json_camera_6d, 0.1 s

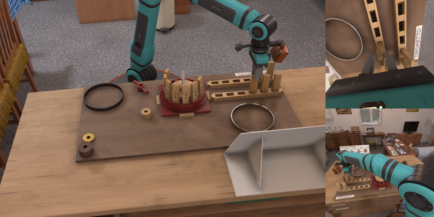R 392 -142 1523, 4 75 66, -9 -66 75, 30. Camera 1049, -4 -75 -66
{"arm": {"position": [0.392, -0.142, 1.523], "rotation": [-0.995, 0.093, -0.038, -0.090, -0.657, 0.748], "gripper": 0.030}}

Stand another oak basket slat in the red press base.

{"arm": {"position": [0.393, -0.126, 1.536], "rotation": [-0.995, 0.094, -0.037, -0.090, -0.657, 0.749], "gripper": 0.030}}
